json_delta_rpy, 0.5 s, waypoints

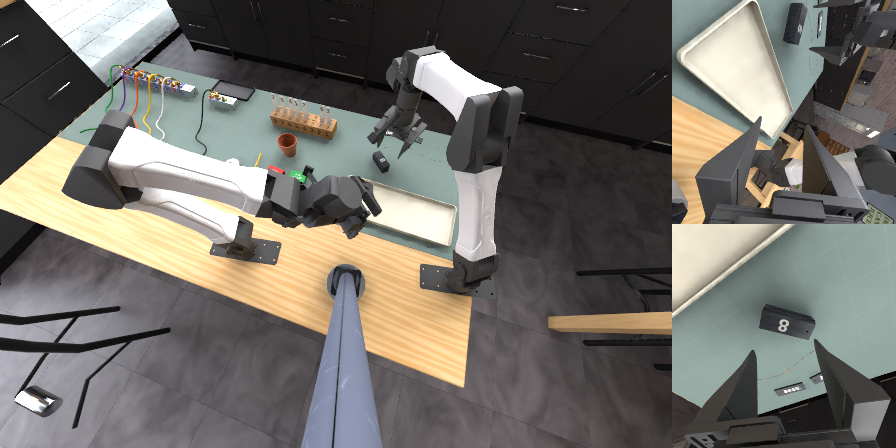R 436 -80 62, 4 -4 -100, 49 87 -1, 75. L 210 -8 141, 50 -65 -58, 34 -47 82, 56. Camera -101 9 622, 41 6 -91, 16 -99 0

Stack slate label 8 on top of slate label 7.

{"right": {"position": {"x": -8.6, "y": 14.1, "z": -5.5}, "rotation": {"roll": 1.3, "pitch": 2.2, "yaw": 50.1}}, "left": {"position": {"x": 0.2, "y": -0.2, "z": 0.3}}}
